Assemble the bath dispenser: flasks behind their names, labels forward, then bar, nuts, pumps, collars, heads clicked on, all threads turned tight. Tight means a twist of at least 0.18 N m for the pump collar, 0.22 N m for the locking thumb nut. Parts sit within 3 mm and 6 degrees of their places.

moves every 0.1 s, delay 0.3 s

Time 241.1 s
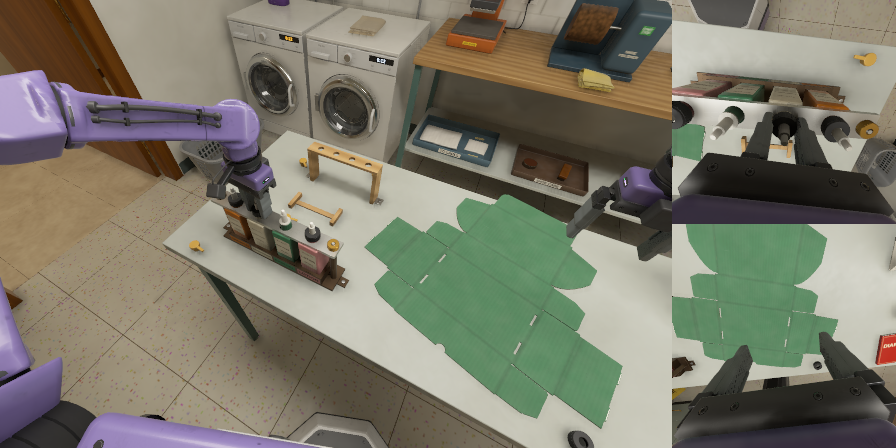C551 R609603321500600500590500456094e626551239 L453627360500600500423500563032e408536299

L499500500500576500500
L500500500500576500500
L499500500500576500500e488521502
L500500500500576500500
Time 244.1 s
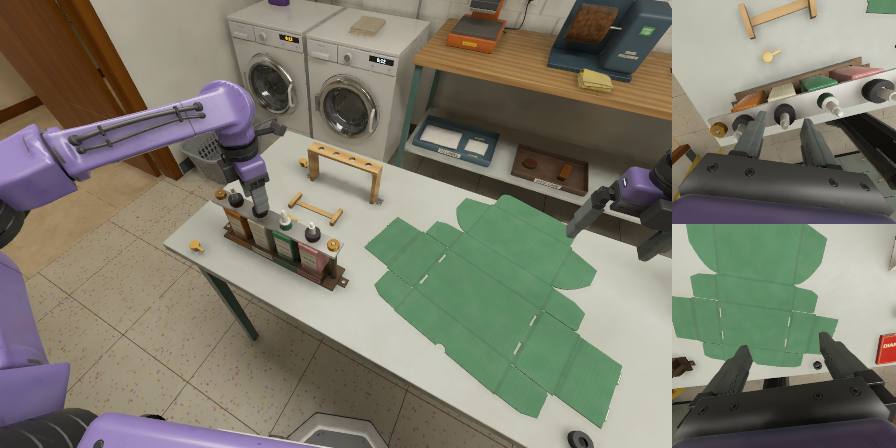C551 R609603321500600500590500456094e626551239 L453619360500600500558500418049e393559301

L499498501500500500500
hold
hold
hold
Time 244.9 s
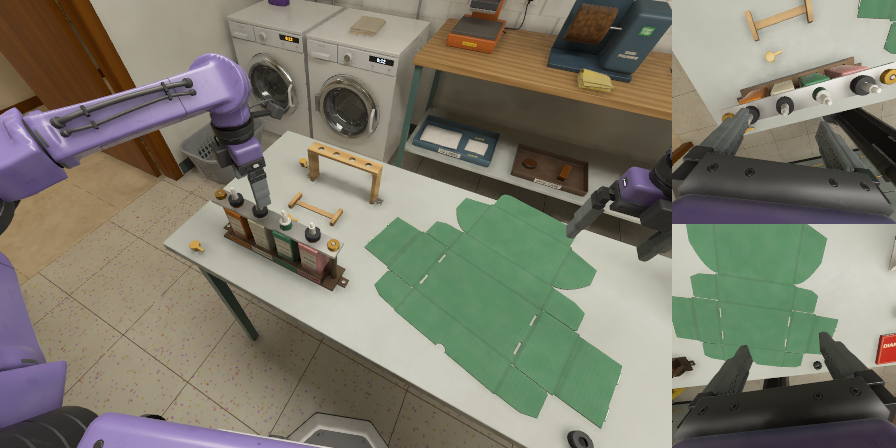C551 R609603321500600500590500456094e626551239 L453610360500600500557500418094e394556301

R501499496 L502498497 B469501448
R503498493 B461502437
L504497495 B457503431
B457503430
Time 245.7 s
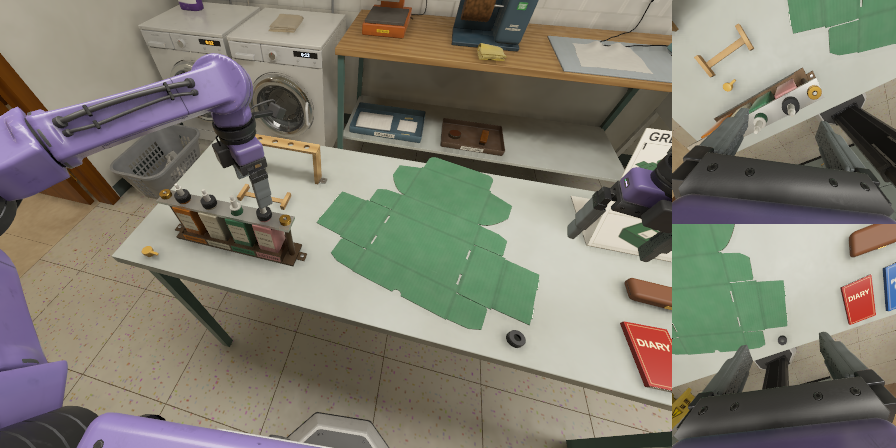C551 R609603321500600500590501456094e625552245 L453610361500600500557500418094e392556302

R498501504 L497501502
L497502503
hold
hold
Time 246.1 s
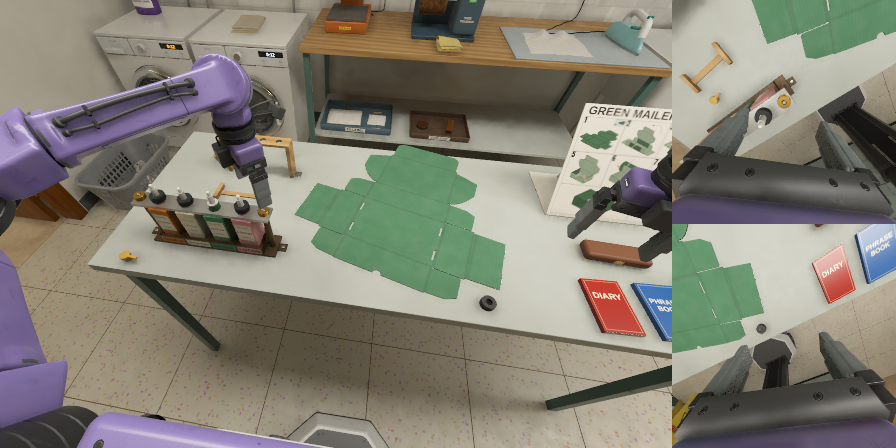C551 R609602321500600501590501456094e626552240 L453610361500600500557501418094e394556302

hold
hold
hold
hold
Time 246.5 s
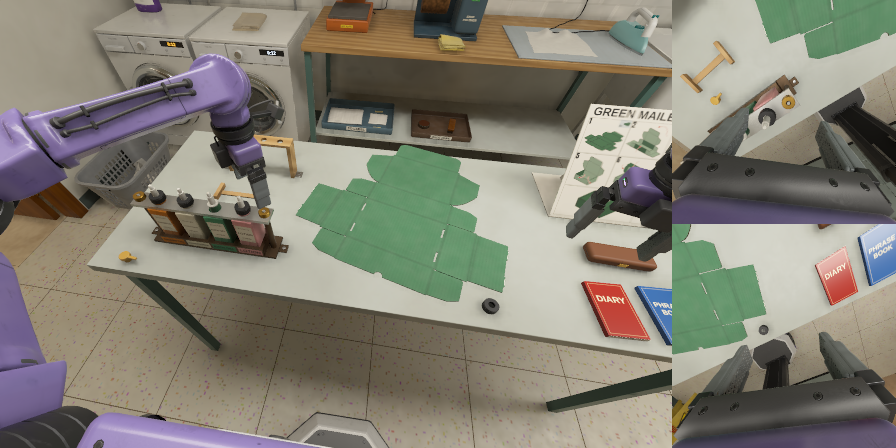C551 R609603321500600500590500456094e626551239 L453610360500600500558500418094e394556300

hold
hold
hold
R490500498500495500500 L493492497500488500500
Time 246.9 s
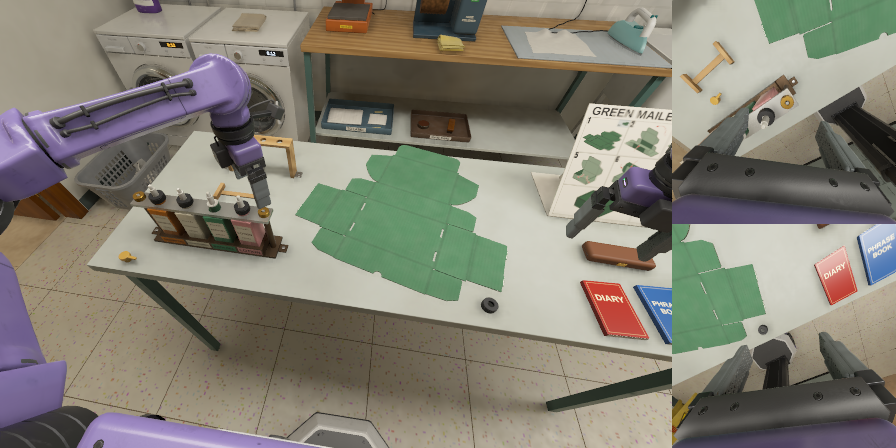C551 R609603321500600500590500456094e626551239 L453610360500600500557500418094e394556300

R477502498500489500500 L484485495500475500500
R460509496500477500500 L471479492500459500500
R449519495500468500500 L462479489500450500500
R449537494500461500500 L455484486500444500500
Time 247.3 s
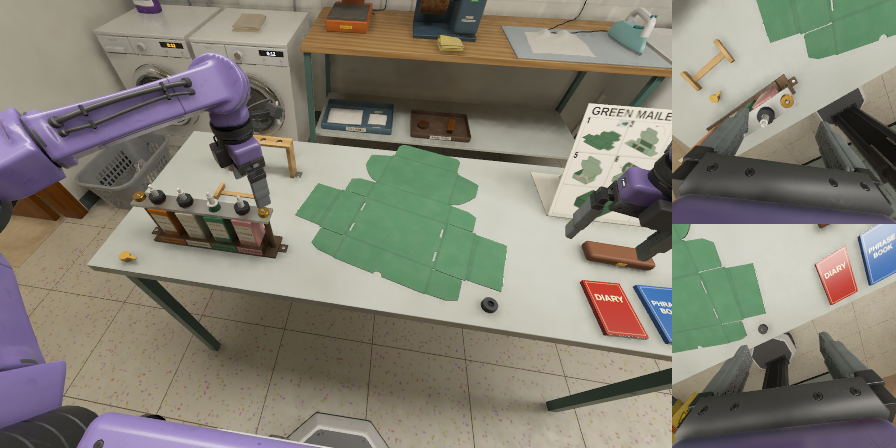C551 R608603321500600500591500458094e626551239 L452609360500600500562500422094e393556301

R457553495500459500500 L452491485500442500500e472499470
R471567497500459501500 L450497484500442500500
R483573498500461501500 L449499485500442500500
R490574499500464501500 L448500485500442500500
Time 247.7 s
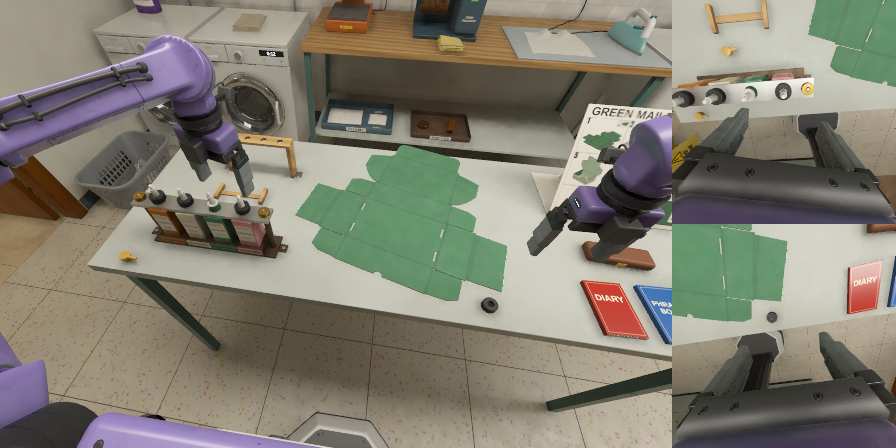C551 R595608320500600500599500487094e625550242 L442603357500600500591500459094e387551293

R492570498501467501500 L449500484499443500500
R494557499501473501500 L454500485499450500500
R495543499501480501500 L462500488499459500500
R498525500501488500500 L476500493499474501500
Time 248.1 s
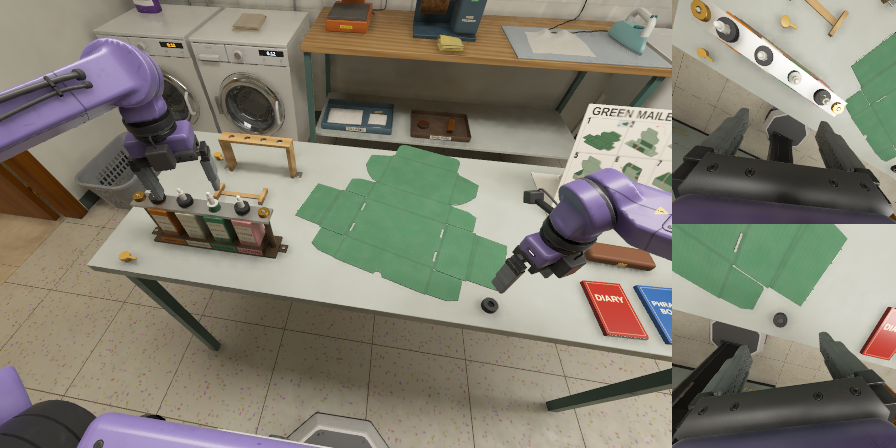C551 R586633319500600499593500536094e625554248 L423602351500600501595499532094e378553282

hold
hold
R501501500 L500500500500499501500
hold
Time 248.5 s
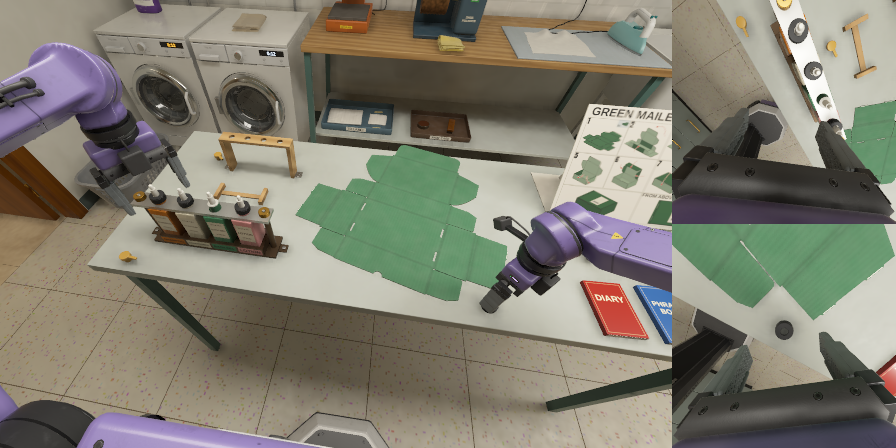C551 R585647319500600500583500555094e624557253 L412602348501600500573499568094e372557274

hold
hold
R500509500500500500469
R500519500500500500460
R500530500500500500471
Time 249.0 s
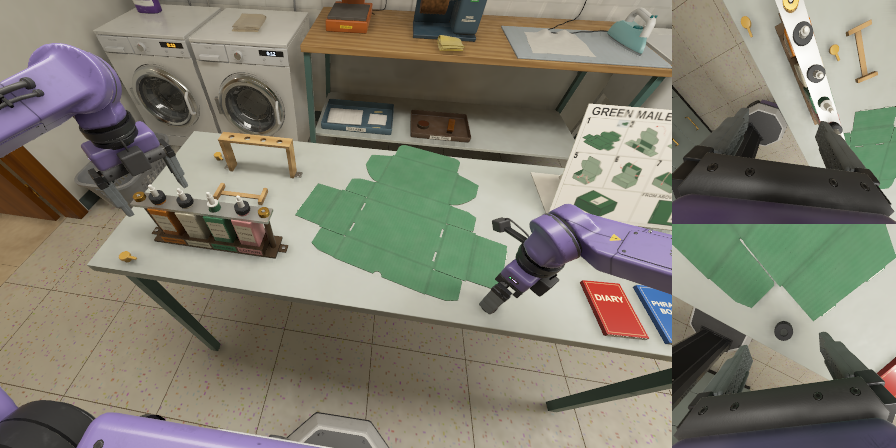C551 R585648319500600500583500556094e624558253 L411603348500600500571500571094e372557274

R499535501 L500500500
R499534500
R499528500
R500518500
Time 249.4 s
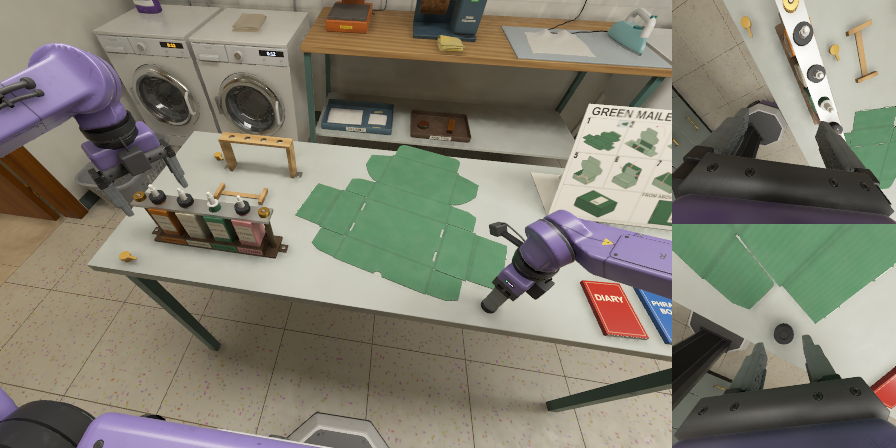C551 R585652319500600500583500556050e624559255 L411603348500600500571500571094e372557274

hold
hold
R500500500500500500460
R500500499500500500460
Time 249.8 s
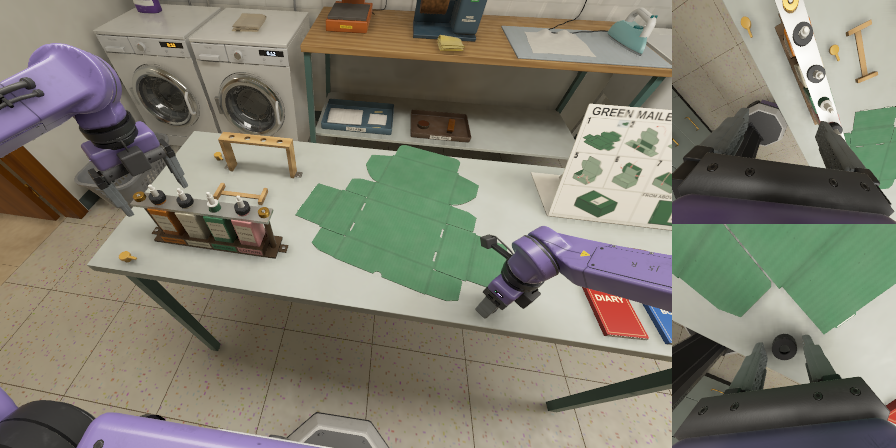C551 R585662319500600500583500556050e623562259 L411603348500600500571500571094e372557274

R500500499500500500460
R500500500500500500490
R500500500500500500490
R500500500500500500490
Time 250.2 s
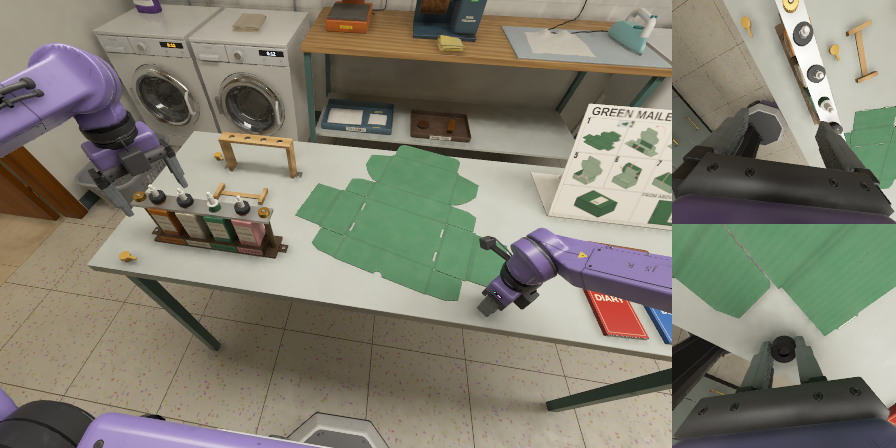C551 R585663319500600500583500556032e623562260 L411603348500600500571500571094e372557274

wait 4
R500490500
R500479500
R500462500
R500451500
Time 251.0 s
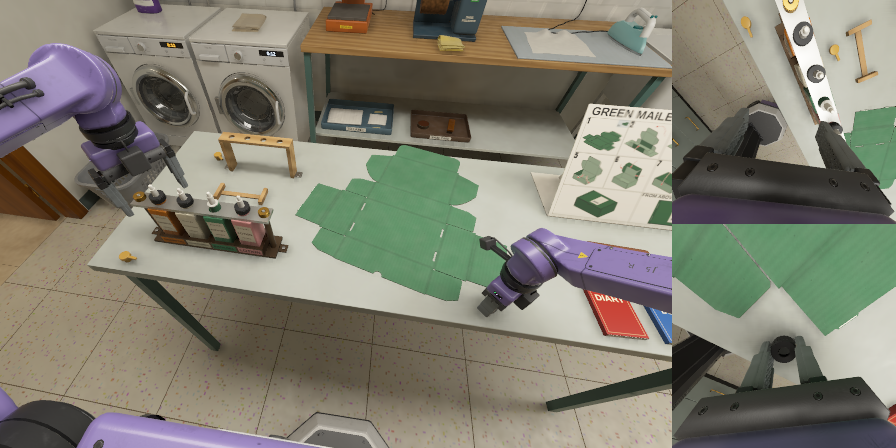C551 R585663319500600500583500556032e623562260 L411603348500600500571500571094e372557274

R500440500
R500437500
R500444500
R500457499
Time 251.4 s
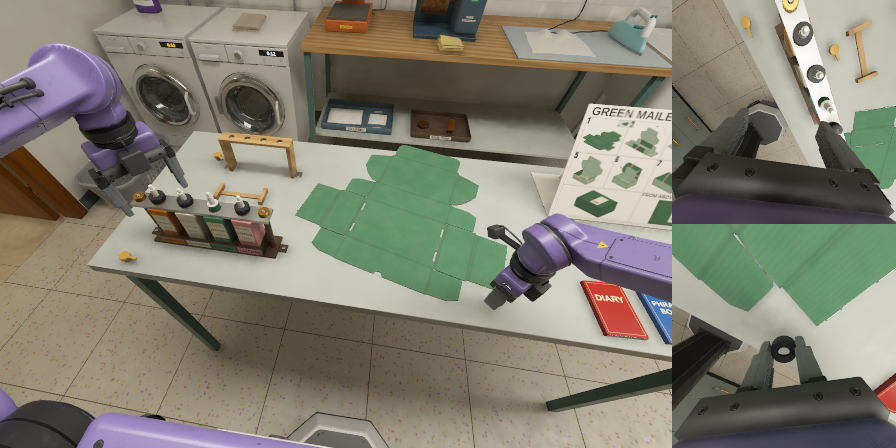C551 R585653319500600501583500556032e624559255 L411603348500600500571500571094e372557274

R500475499
hold
hold
hold
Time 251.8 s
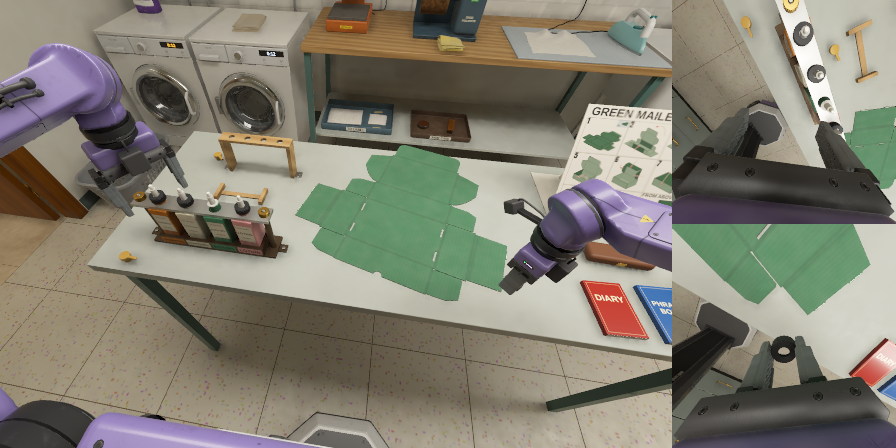C551 R585633319500600501583500556032e625554249 L411603348500600500571500571094e372557274

hold
B502500503
B507500511
B514500523
R499500503 L499501501 B522501537
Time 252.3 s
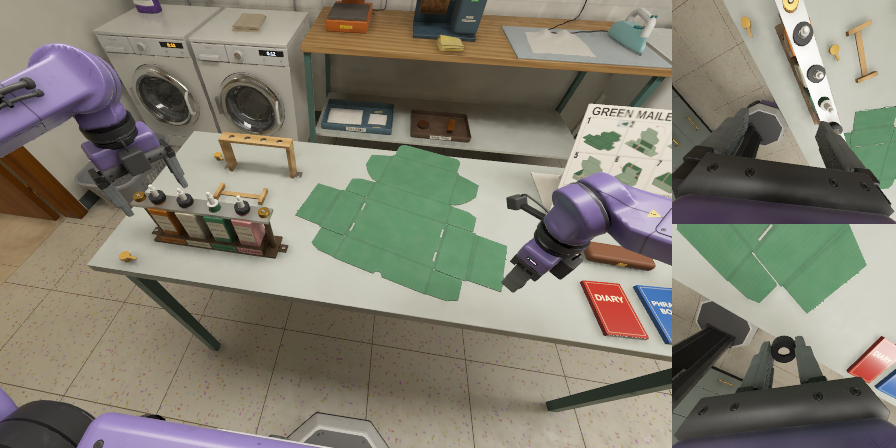C551 R585632319500600500583500556032e624553249 L411603348500600500571500571094e372557274

B529501549
B536502560
R498500502 L498501501 B541503567
B546503576
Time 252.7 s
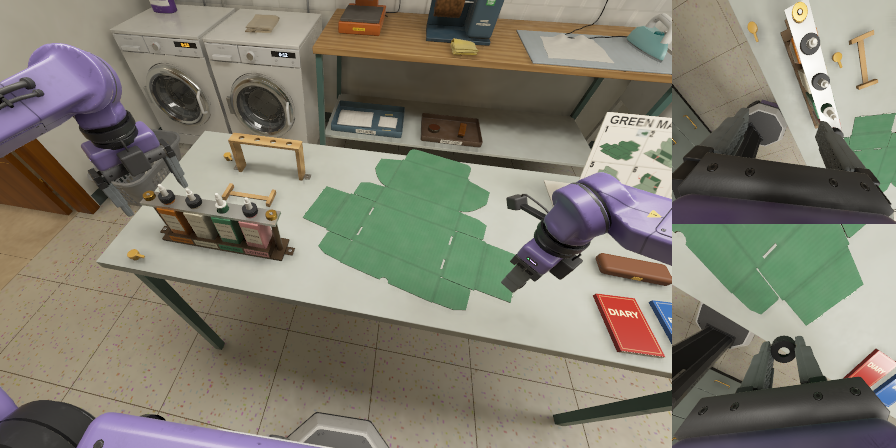C551 R585632319500600501583500556032e624553250 L411602348499600500571500571094e372557275

L498500500 B549504579
R499500501 B551504583
B552504585
B552504583
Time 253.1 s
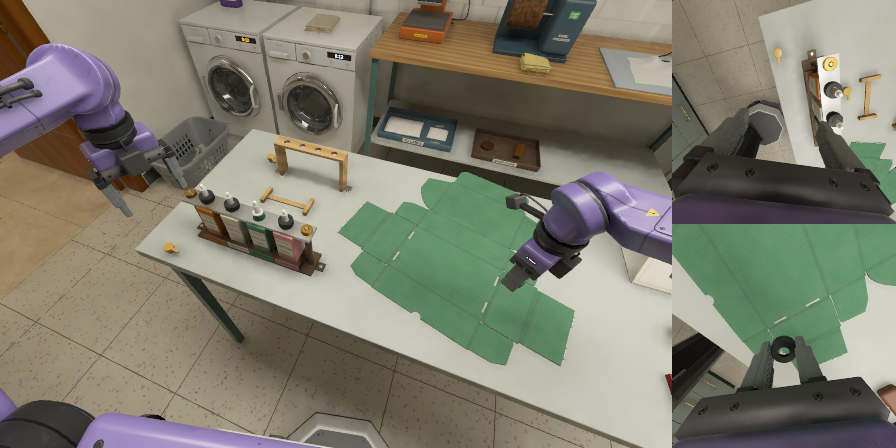C551 R584632319500600500583500556032e624553249 L411602347499600500571500571094e372557274

B550504581
B547504576
B543503568
B538503559
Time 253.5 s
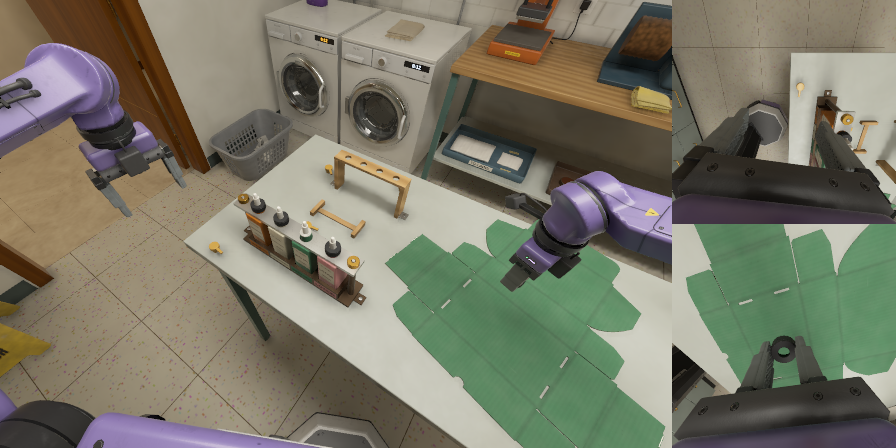C551 R584632319500600500583500556032e624553249 L411602347500600500571500571094e372557273

B532502550
L501499499 B525502539
R500499497 B518501526
R501499497 B510501515
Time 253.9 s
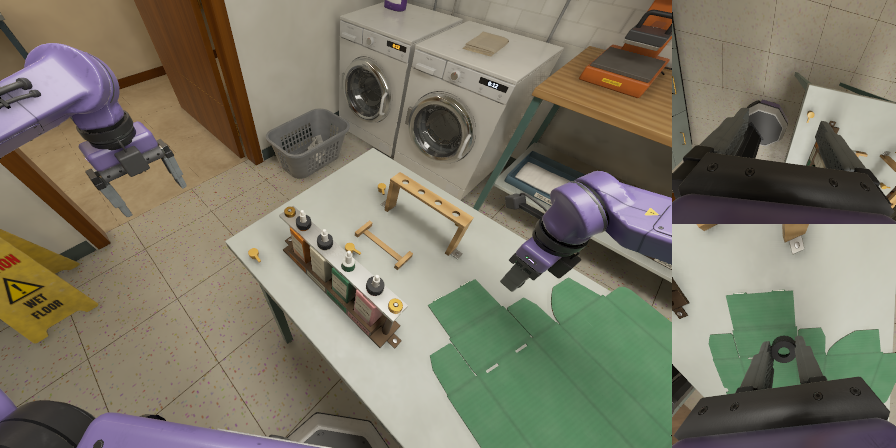C551 R584632319500600500583500556032e624553249 L411603347500600500571500571094e372557273

R502499496 L502499498
hold
hold
R500500500
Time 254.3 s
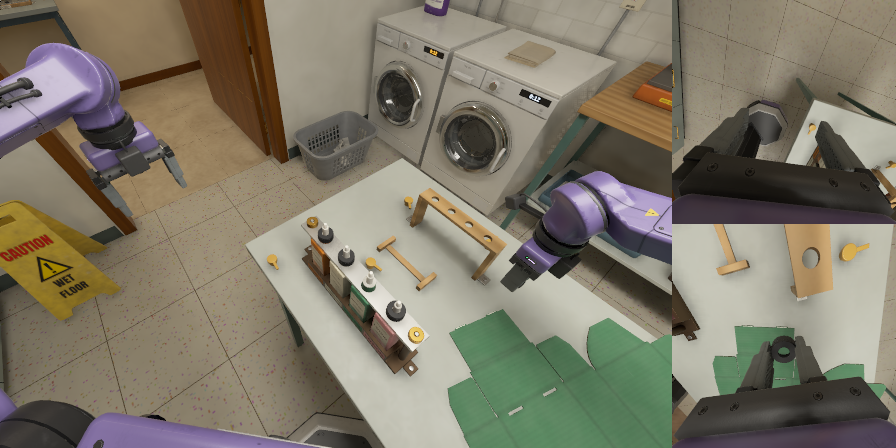C551 R584632319500600500583500556032e624553249 L411603347500600500571500571094e372557273

hold
hold
hold
hold
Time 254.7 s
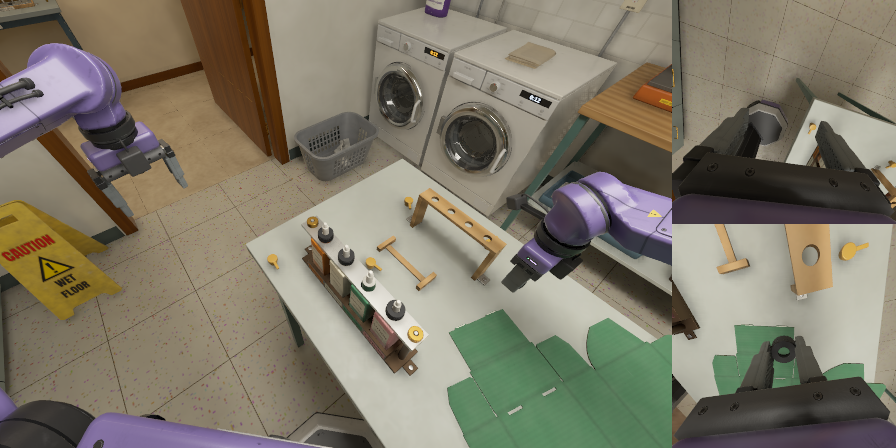C551 R585632319500600500583500556032e624553249 L411602348500600500571500571094e372557274

hold
hold
hold
R494489500500491500500
